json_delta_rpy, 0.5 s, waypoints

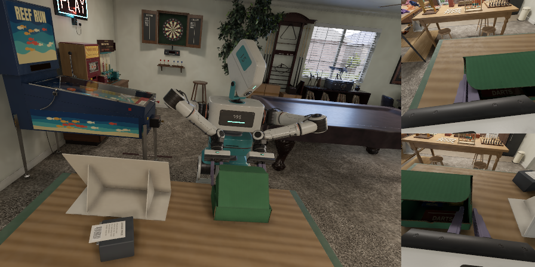R 482 -119 930, 77 -1 -64, -5 -100 -5, 26. L 505 100 947, 76 2 -65, 6 -100 4, 2. Base. Camera 1369 -259 1548, -92 4 -38, 1 100 9

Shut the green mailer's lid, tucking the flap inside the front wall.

{"right": {"position": {"x": 1.8, "y": -56.9, "z": 10.8}, "rotation": {"roll": -0.3, "pitch": 15.4, "yaw": -0.2}}, "left": {"position": {"x": -0.1, "y": -0.3, "z": 0.0}, "rotation": {"roll": 0.0, "pitch": -0.3, "yaw": 0.0}, "grip": 0.00}}
